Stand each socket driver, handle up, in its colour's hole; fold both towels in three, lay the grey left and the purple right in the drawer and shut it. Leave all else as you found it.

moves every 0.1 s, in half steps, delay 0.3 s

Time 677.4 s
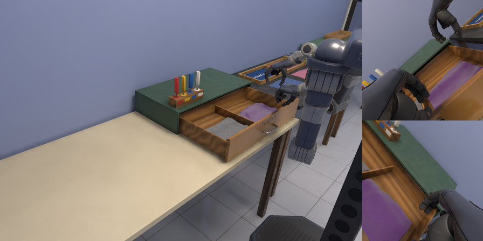C529 R636633615490599505411488543059t515509625i524584625m507584625r490540566l479539560e698642563 L630640556475591534553542426012t515468624i523440625m506442625r490460566l479461559e617647463

R518484495504498507500 L490560507t500495500i500505500
R514486494502498507500 L477542523t500495500i500505500
R512490495503498505500 L472522527500500500500t500497499i500502499m500502499
R507492496501498502500 L472508525t501490497i499505498m499505498r500500498l500499499
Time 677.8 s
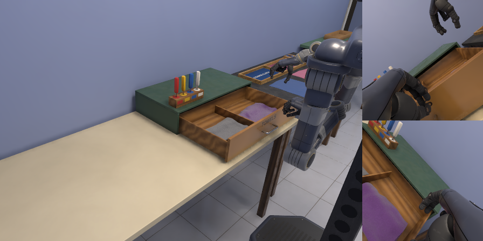C529 R640629614481598509411479541060t515509625i524584625m507584625r490540567l479539560e699643560 L635654552463581545552558438000t515462625i523446626m506449626r490460566l479461559e613647458

R505494495 L472502527t502483493i498508496m499508495r500500497l501500497
L464500533t501490497i499504499m500503499r500500497l501499497
L450500546t500497499i500501500m500499500r500500497
L440500558r500500497l500500498
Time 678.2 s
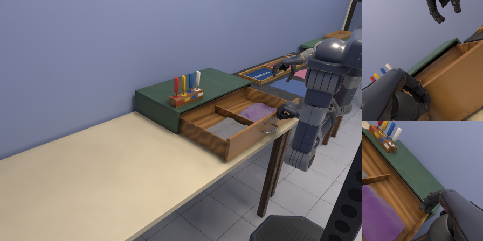C529 R642627614478597510411476539060t515509625i524584625m507584625r490540567l479539560e699643559 L629659558463581545552559438000t515458624i523449625m506452624r490460565l479461559e613647458

L434500567l500500498
L429500567r500499498l500499499
L429500567
L429500567
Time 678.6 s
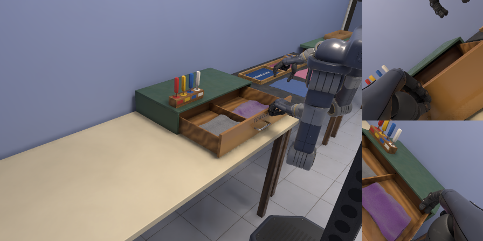C529 R643627614478597510411476539060t515509625i524584625m507584625r490540567l479539560e699643559 L618659569462581545552559438000t516459624i524449625m506452624r490460561l479460555e616647461

L429498567
L430498566e518492553
L432498566
L434498565
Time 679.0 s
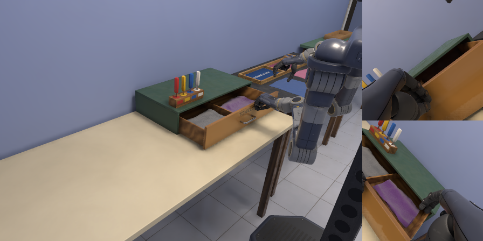C529 R643627614478597510411476539060t515509625i524584625m507584625r490540567l479539560e699643559 L602659586462581545552558438000t516459624i524449625m506452624r490459560l479459555e620647470

L443498555
L452498545
L461498537
L464498532
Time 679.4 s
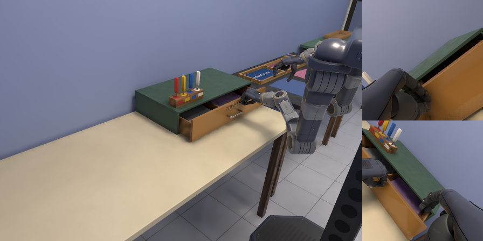C529 R643627614478597510411476539060t515509625i524584625m507584625r490540567l479539560e699643559 L589659599462581545552558438000t516459624i524449625m506452624r490459560l479459555e622644483

L469498529t500497498
L473498524m500498500
L484498512
Lm500498501
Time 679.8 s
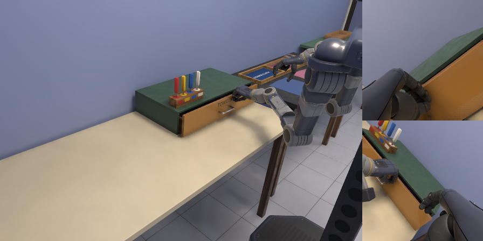C529 R643627614478597510411476539060t515509625i524584625m507584625r490540567l479539560e699643559 L581659608462581545552559438000t516459624i524449625m506452624r490459560l479459555e621642491

L499498498
hold
hold
L499498498
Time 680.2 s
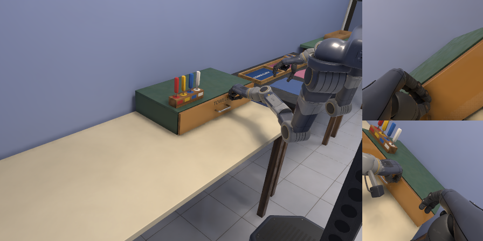C529 R643627614478597510411476539060t515509625i524584625m507584625r490540567l479539560e699643559 L578659610462581545552559438000t516459624i524449625m506452624r490459560l479459555e621641492

L497498497500498500500
L496498499t500496499
hold
L498498499
L498498499
L498498499
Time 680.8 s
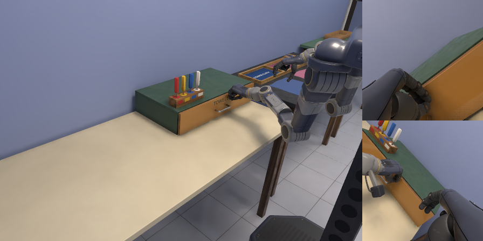C529 R643627614478597510411476539060t515509625i524584625m507584625r490540567l479539560e699643559 L578659610462581545552559438000t516459624i524449625m506452624r490459560l479459555e620641493

L498498499
L496498499m500498501
L496498501
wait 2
L496500501t500496499
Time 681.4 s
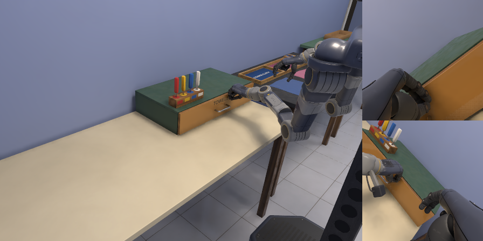C529 R643627614478597510411476539060t515509625i524584625m507584625r490540567l479539560e699643559 L578659611462581545552559438000t516459624i524449625m505454623r490459560l479459555e620640493

hold
L499500498
hold
hold
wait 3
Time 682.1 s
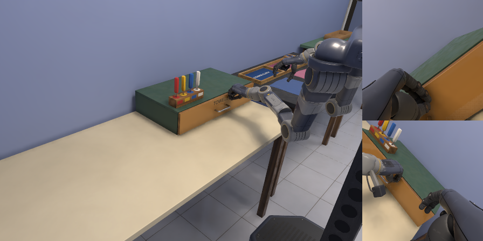C529 R643627614478597510411476539060t515509625i524584625m507584625r490540567l479539560e699643559 L578659611462581545552559438000t516459624i524450625m505454623r490459560l479459555e620640493

L513496483t500497499i500501500m500496502r500500501
L528492466t500506500i501493501m500487503r500500502l500500501
L539488457t500519501i501479502m500479502l500500502
L544482454497502497500t500524500i501478500m500476500r500500502
L546472453493504496500i499483499m500482499r500500502l500500502
L544460452490506493500i499491498
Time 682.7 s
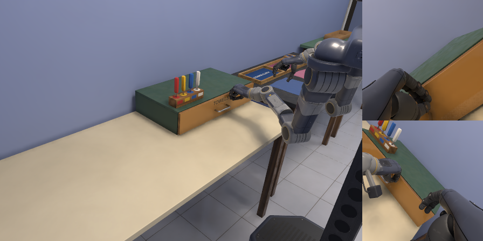C529 R642627614479597510411476539060t515509625i524584625m507584625r490540567l479539560e699643559 L581658607462581545553559438002t516462624i524446626m506445626r490459561l479459555e621643488

L544444452485508487500r499500502l500500502
L545432450480512484500t499501501m501500500
L547428451478514483500r500500502l500501501
L543432456477512485500
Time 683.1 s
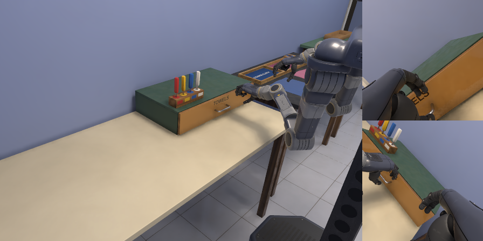C529 R643627614478597510411476539060t515509625i524584625m507584625r490540567l479539560e699643559 L591651596467585541553553433045t516483624i524424625m506423625r490459564l478459558e622644482

L532448465482510489500t500499500r500501501
L523464475488506492500l501501501
L512480487493502496500
L504492495
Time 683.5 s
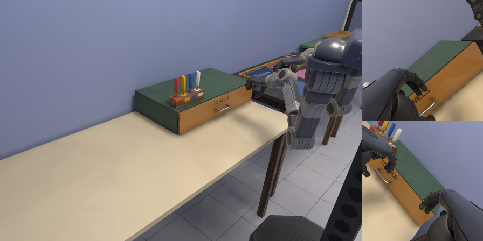C529 R643627614478597510411476539060t515509625i524584625m507584625r490540567l479539560e699643559 L601637586480593530551536422046t515484625i524423625m507423625r490459566l478460559e623643486

hold
hold
hold
hold
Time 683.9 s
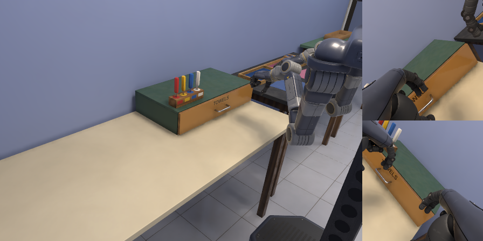C529 R643627614478597510411476539060t515509625i524584625m507584625r490540567l479539560e699643559 L603634584483595526551531419045t515483625i524423625m507423625r490460566l479461560e624642488

hold
hold
hold
hold
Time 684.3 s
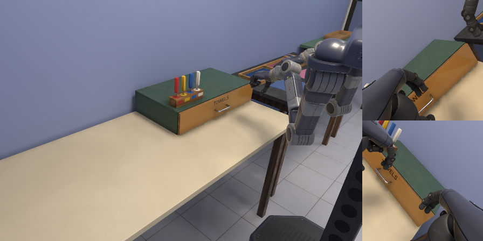C529 R643627614478597510411476539060t515509625i524584625m507584625r490540567l479539560e699643559 L603634584483595526551531420045t515483625i524423625m507423625r490460566l479461560e624642488

hold
hold
hold
hold
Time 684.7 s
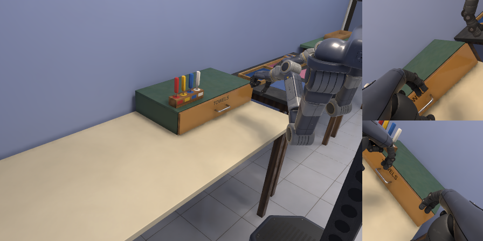C529 R643627614478597510411476539060t515509625i524584625m507584625r490540567l479539560e699643559 L603634584483595526551531420045t515483625i524423625m507423625r490460566l479461560e624642488

done
